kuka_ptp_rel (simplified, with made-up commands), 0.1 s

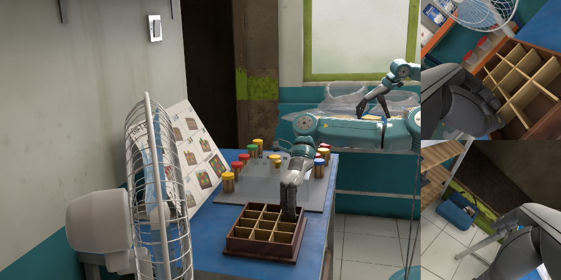R joints -26 42 16 144 32 -76 26, 316 -332 869, -6 0 -100, 100 0 -6, 96, tips 15 -12 123, 21 106 124, 4 106 125. L joints 26 49 -16 81 8 -94 91, 451 597 832, -1 11 -99, -1 -99 -11, 9, tips 15 -35 124, 21 -60 125, 4 -59 126. Torso joints 308. Base. Camera 222 1514 1300, 41 -87 -28, -91 -41 -6

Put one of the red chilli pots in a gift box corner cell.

L: PTP_REL {A1 0.66, A2 0.97, A3 0.83, A4 1.90, A5 0.77, A6 -2.26, A7 -1.11}
L: GRIP(11.9)
